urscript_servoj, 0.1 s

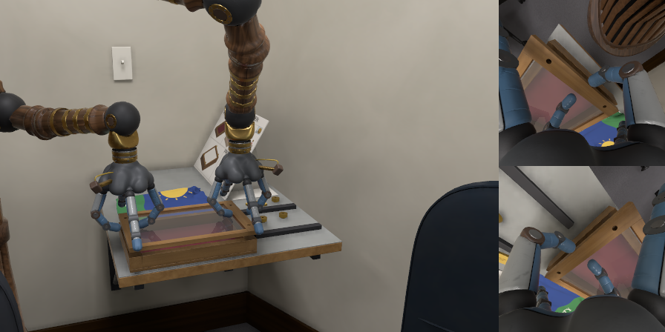R joints 102 85 -136 111 63 -51 -105, 322 -609 71, 0 0 -100, -60 80 0, 40, tips 0 -30 163, 145 0 159, 0 29 163, -145 0 159. L joints -45 31 -58 82 26 -98 51, 147 -371 72, -1 0 -100, -60 80 0, 40, tips 0 30 163, 146 0 157, 0 -30 163, -146 0 157. Torso joints 505. Base. Camera -886 -980 587, 92 26 -29, 28 -96 1
servoj([1.7786, 1.4755, -2.3653, 1.9404, 1.1004, -0.8910, -1.8390]) # right
rq_move(203) # right
set_thumb([0.000, -0.030, 0.163]) # right
set_index([0.145, 0.000, 0.159]) # right
set_middle([0.000, 0.029, 0.163]) # right
set_ring([-0.145, 0.000, 0.159]) # right
servoj([-0.7921, 0.5396, -1.0181, 1.4369, 0.4624, -1.7171, 0.8827]) # left
rq_move(203) # left
set_thumb([0.000, 0.030, 0.163]) # left
set_index([0.146, 0.000, 0.157]) # left
set_middle([0.000, -0.030, 0.163]) # left
set_ring([-0.146, 0.000, 0.157]) # left
set_torso([0.505])
set_base([0.000, 0.000, 0.0000])

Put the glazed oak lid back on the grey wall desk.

rq_move(216) # right
set_thumb([0.000, -0.025, 0.163]) # right
set_index([0.146, 0.000, 0.157]) # right
set_middle([0.000, 0.024, 0.163]) # right
set_ring([-0.146, 0.000, 0.157]) # right
rq_move(216) # left
set_thumb([0.000, 0.025, 0.163]) # left
set_middle([0.000, -0.025, 0.163]) # left
set_base([0.000, 0.000, 0.0003])
